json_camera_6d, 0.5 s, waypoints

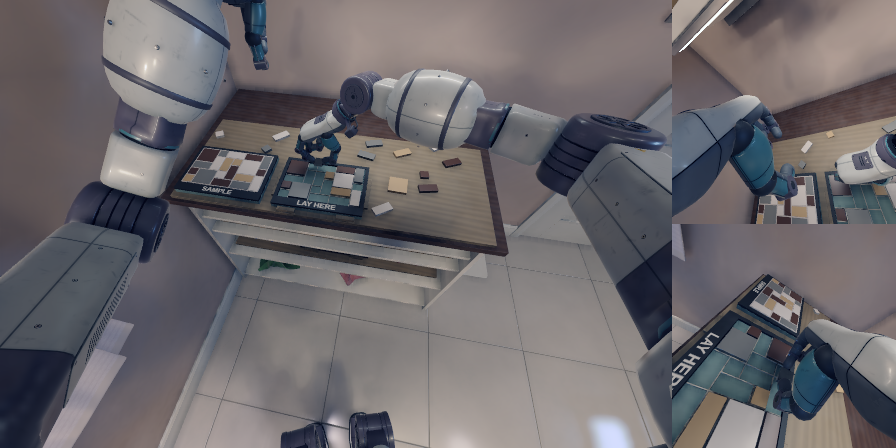R -54 -191 793, 1 56 83, -96 -22 16, 10, tips 24 36 133, 26 77 136, 9 55 78. L -161 -364 574, 0 55 84, 16 82 -54, 33, tips 23 -22 138, 24 -95 140, 9 -54 93. Base. Camera 615, 0 -55 -84
{"right": {"position": [-0.054, -0.191, 0.793], "rotation": [-0.271, 0.801, -0.534, -0.962, -0.222, 0.156], "gripper": 0.010, "thumb": [0.024, 0.036, 0.133], "index": [0.026, 0.077, 0.136], "middle": [0.009, 0.055, 0.078]}, "left": {"position": [-0.161, -0.364, 0.574], "rotation": [0.987, -0.135, 0.088, 0.161, 0.825, -0.542], "gripper": 0.033, "thumb": [0.023, -0.022, 0.138], "index": [0.024, -0.095, 0.140], "middle": [0.009, -0.054, 0.093]}, "base": [0.000, 0.000, 0.000]}

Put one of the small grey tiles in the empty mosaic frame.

{"right": {"position": [-0.075, -0.192, 0.806], "rotation": [-0.215, 0.816, -0.536, -0.977, -0.175, 0.125], "gripper": 0.000, "thumb": [0.024, 0.043, 0.131], "index": [0.028, 0.070, 0.132], "middle": [0.009, 0.055, 0.078]}, "left": {"position": [-0.161, -0.364, 0.574], "rotation": [0.989, -0.122, 0.081, 0.147, 0.827, -0.542], "gripper": 0.033, "thumb": [0.023, -0.022, 0.138], "index": [0.024, -0.094, 0.140], "middle": [0.009, -0.054, 0.093]}, "base": [0.000, 0.000, 0.000]}
